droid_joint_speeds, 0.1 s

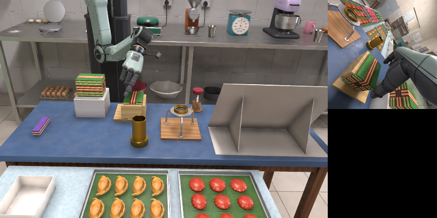R joints -53 3 120 -45 -95 25, 463 253 121, 20 -32 -93, 98 13 16, 73, tips 21 -6 149, 19 119 150, 8 54 78, -13 51 70. Torso joints 659. Base. Camera 1510 513 602, -88 -8 -47, -11 99 3

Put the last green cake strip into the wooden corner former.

[-0.03, -0.40, 0.33, -0.06, 0.63, 0.24, 0.30, -0.001, -0.017, -0.010, 0.000, 0.000, 0.000, 0.000, -0.004, 0.029, 0.000, 0.000, 0.000, 0.000, 0.000, 0.000, 0.00]
